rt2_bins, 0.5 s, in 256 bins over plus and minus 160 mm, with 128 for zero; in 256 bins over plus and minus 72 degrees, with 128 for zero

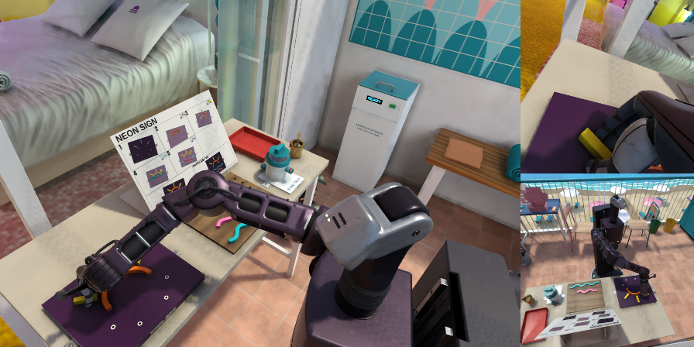R 628 30 37, 13 24 -96, 80 -60 -4, 20, tips 12 13 104, 18 48 106, 4 44 103, -7 27 56, -16 28 52. Base. Camera 139 314 812, 21 -74 -64, -94 -33 8

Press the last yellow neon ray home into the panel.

0 130 127 142 122 122 130 192 128 128 128 128 128 128 128 128 128 128 128 128 128 128 128 128 128 128
